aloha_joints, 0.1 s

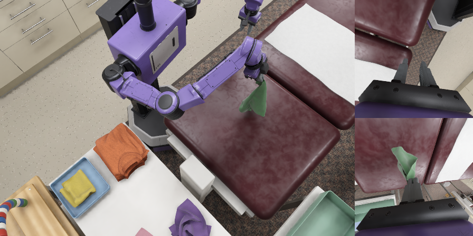R joints 102 4 108 71 -59 -110 98, 547 96 1089, 29 26 -92, -14 96 23, 2. L joints 86 106 106 132 58 121 -104, 329 407 941, 0 0 -100, -100 0 0, 32. Torso joints 671. Base. Camera 654 -547 2024, -26 30 -92, 80 60 -4
[1.498, 1.844, 1.850, 2.304, 1.004, 2.111, -1.821, 0.34, 1.778, 0.077, 1.885, 1.247, -1.031, -1.928, 1.711, 0.02, 0.671, 0.000, 0.000, 0.000]

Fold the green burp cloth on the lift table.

[1.498, 1.843, 1.849, 2.304, 1.003, 2.111, -1.820, 0.34, 1.716, 0.196, 1.857, 1.392, -0.988, -1.947, 1.758, 0.00, 0.671, 0.000, 0.000, 0.000]
